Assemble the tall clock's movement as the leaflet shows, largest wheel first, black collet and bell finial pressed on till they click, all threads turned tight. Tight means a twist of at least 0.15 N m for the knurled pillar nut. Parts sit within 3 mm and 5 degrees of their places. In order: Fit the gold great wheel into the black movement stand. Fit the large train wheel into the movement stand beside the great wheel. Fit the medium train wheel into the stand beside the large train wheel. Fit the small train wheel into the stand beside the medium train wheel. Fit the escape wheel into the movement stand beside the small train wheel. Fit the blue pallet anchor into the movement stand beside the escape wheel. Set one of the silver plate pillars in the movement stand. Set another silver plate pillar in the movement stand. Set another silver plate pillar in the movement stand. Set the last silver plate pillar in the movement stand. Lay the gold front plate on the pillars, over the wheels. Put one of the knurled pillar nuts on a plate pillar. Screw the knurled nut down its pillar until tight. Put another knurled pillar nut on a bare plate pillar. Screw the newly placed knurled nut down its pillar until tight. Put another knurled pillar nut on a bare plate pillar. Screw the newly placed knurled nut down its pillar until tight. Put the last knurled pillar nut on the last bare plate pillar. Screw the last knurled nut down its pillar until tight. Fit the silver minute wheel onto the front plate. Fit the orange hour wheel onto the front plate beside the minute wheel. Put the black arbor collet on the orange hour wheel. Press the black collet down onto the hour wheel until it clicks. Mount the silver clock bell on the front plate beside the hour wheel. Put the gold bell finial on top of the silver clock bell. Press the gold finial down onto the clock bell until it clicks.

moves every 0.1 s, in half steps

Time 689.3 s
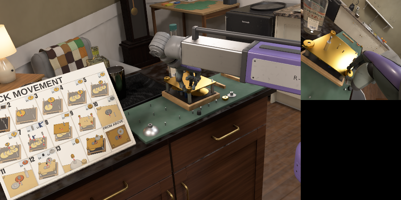C527 R522626515499600500587501550017t515531622i523564622m505563622r492528565l483531557e520577482

R504496501498510498500t501507498i500496499m500497499r500500499
Rt501500500i500501500m501500500r500500501l500500501
Rt501500500m500501500l500500501
R502496498500498500500t501500500
R502498498i500501500m500501500r500500499
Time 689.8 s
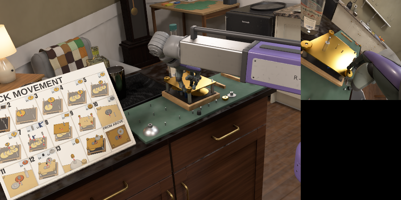C527 R522626515500600500587500549021t515529622i523565623m505564622r492528566l483531557e519577483

Rt500499499i500502500m500502500r500500499
Rt500497499i500504500m500503500
Ri500502500
R502498500500486500500r500500501l500500501
R502498500500446500500t500499500i500501500m500502500r500500504l500501505
